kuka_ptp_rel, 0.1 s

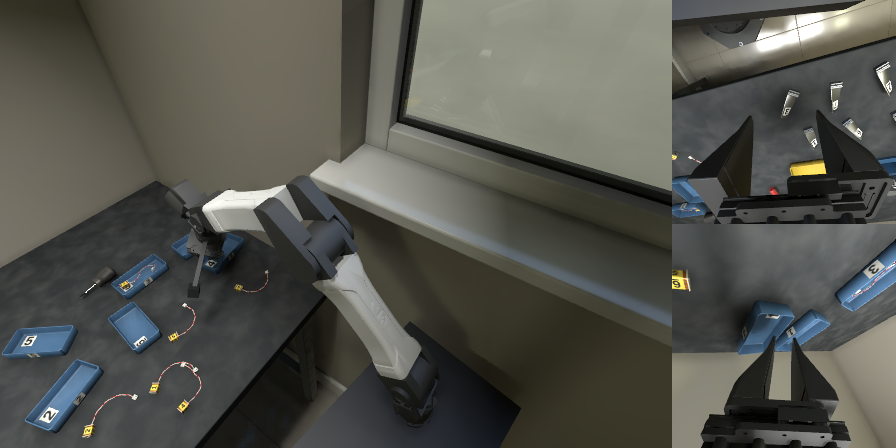R joints 10 43 75 27 103 56, 620 -210 876, 59 -14 -79, 65 66 38, 20. L joints -8 -3 118 64 89 -7, 271 332 929, 2 -1 -100, -2 100 -1, 75. Camera 12 -58 1510, 51 -51 -70, -71 -71 0

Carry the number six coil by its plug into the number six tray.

R: PTP_REL {A1 -1.22, A2 -2.01, A3 2.87, A4 0.79, A5 0.13, A6 -5.05}
R: GRIP(23.9)
